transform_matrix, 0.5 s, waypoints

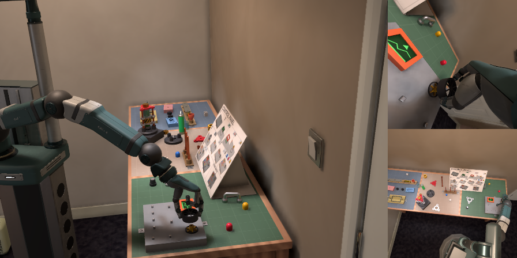R 168 767 93, 34 12 -93, -30 95 1, 30, tips 16 16 124, 16 78 125, 6 45 62. Base. Camera 1338 1070 867, -91 -21 -36, -21 98 -4
matrix: -0.889 -0.305 0.341 0.168 -0.281 0.952 0.118 0.767 -0.361 0.009 -0.932 0.093; gripper: 0.030; thumb: 0.016 0.016 0.124; index: 0.016 0.078 0.125; middle: 0.006 0.045 0.062
base: 0.000 0.000 0.000

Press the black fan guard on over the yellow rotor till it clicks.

matrix: -0.887 -0.309 0.343 0.168 -0.286 0.951 0.118 0.770 -0.363 0.006 -0.932 0.079; gripper: 0.015; thumb: 0.018 0.045 0.117; index: 0.018 0.050 0.118
